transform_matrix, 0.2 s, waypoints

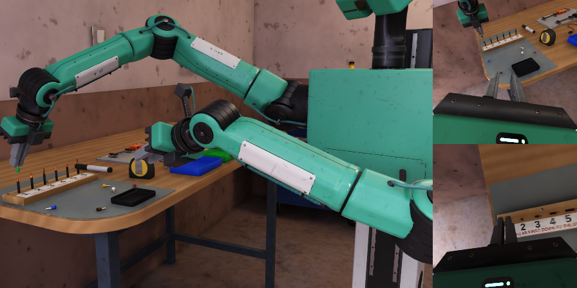R 604 -717 942, 10 -47 -88, -99 -14 -4, 4. L 519 -350 987, -6 -91 -41, -91 22 -34, 22. Camera 1104 266 1179, -79 -59 -19, -60 80 0
right matrix: 0.106 -0.989 0.099 0.604 -0.870 -0.141 -0.473 -0.717 0.482 -0.036 -0.875 0.942; gripper: 0.004
left matrix: -0.402 -0.914 -0.061 0.519 -0.355 0.217 -0.909 -0.350 0.844 -0.344 -0.412 0.987; gripper: 0.022

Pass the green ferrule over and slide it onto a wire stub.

right matrix: 0.117 -0.990 0.082 0.604 -0.860 -0.142 -0.490 -0.721 0.496 -0.014 -0.868 0.943; gripper: 0.000
left matrix: -0.403 -0.913 -0.061 0.518 -0.355 0.217 -0.909 -0.350 0.844 -0.345 -0.412 0.988
